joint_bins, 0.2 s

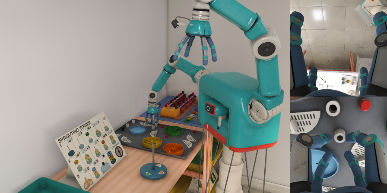R joints 64 101 -121 91 115 -34 -96, 243 -655 57, 0 0 -100, 16 99 0, 34, tips 0 -24 123, 24 0 123, 0 24 123, -24 0 123. L joints 161 52 -146 48 -29 116 -82, 395 334 716, 10 0 -100, 0 -100 0, 126, tips 0 73 123, 73 0 123, 0 -73 123, -73 0 123. Torso joints 522. Base. Camera 839 1264 916, -26 -91 -31, -96 28 -2

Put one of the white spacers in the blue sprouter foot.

127 127 128 127 129 129 128 69 128 128 128 128 128 128 128 128 128 128 128 128 128 128 128 128 128 128 128 255 128 128 128 128 128 128 128 128 128 128 128 128 128 128 128 128
